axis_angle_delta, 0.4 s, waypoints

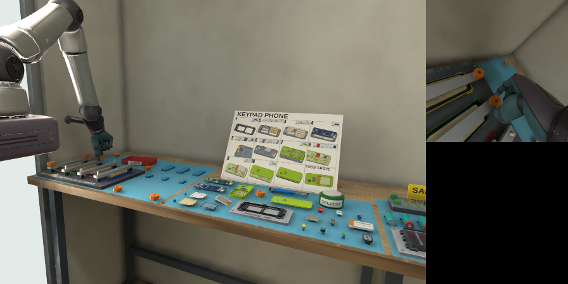R 569 276 855, 0 0 -100, 87 50 0, 10, tips 14 29 124, 16 65 125, 6 43 70, -10 40 62, -21 39 56. Base. Camera -267 -685 1130, 89 43 -17, 44 -90 2

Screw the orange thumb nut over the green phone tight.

position: 0.0 0.0 0.1; rotation: 0.00 0.00 -1.00 18.5; gripper: 0.0; thumb: 0.5 2.8 -1.1; index: 0.4 -2.7 -1.1; middle: 0.0 0.0 -0.4; ring: 0.0 0.0 -0.3; little: 0.0 0.1 -0.3
base: 0.0 0.0 0.0
